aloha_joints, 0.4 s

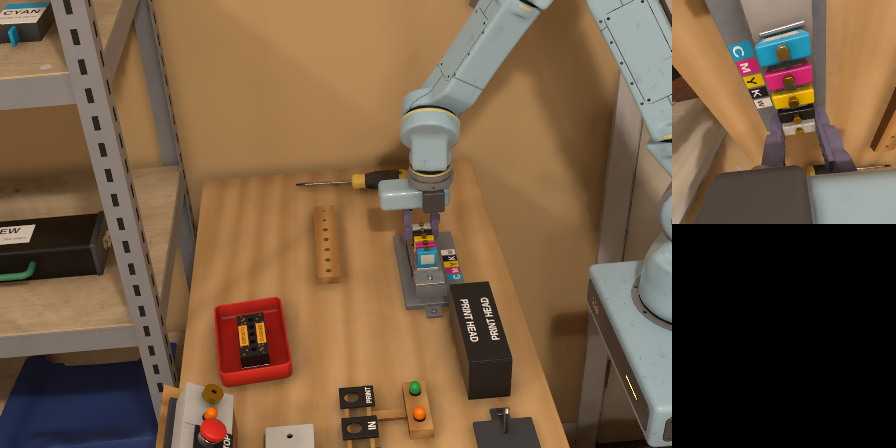R joints 36 24 22 126 -27 38 -100, 436 -120 918, 1 -1 -100, 100 0 1, 28. Torso joints 495. Base. Camera 592 1047 1755, -1 -82 -57, -100 5 -7
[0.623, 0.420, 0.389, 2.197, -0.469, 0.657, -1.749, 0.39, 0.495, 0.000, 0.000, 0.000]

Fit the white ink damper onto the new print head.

[0.630, 0.424, 0.397, 2.190, -0.462, 0.673, -1.763, 0.58, 0.496, 0.000, 0.000, 0.000]
